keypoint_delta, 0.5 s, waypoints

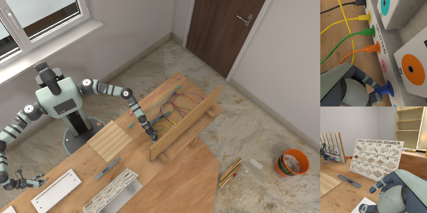R -701 1654 341, 44 62 65, 83 -1 -55, 15, tips 12 20 105, 12 59 105, 5 37 62, -8 34 55. L 47 1837 660, 15 57 -81, -44 -70 -57, 0, tips 7 -32 103, 13 -49 106, 5 -38 53, -8 -36 47. Base. Camera 1892, 4 88 48, 100 -5 0

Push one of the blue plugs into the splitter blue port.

R501501498503500499496500504t500500500i500500500m500499501r500500500 L503501497501496498501496497t503492498i502510497m500500500r500500500 B500500499
